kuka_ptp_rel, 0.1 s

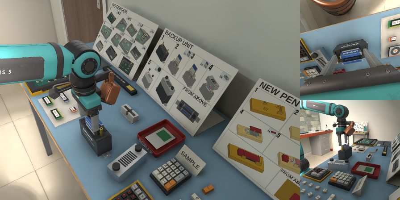R joints 16 -6 110 0 76 5, 564 -149 122, 0 0 -100, 36 93 0, 80. Camera 186 -557 651, 70 35 -63, 50 -86 8

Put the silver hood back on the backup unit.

PTP_REL {A1 1.25, A2 0.26, A3 -0.82, A4 0.00, A5 0.52, A6 -2.25}
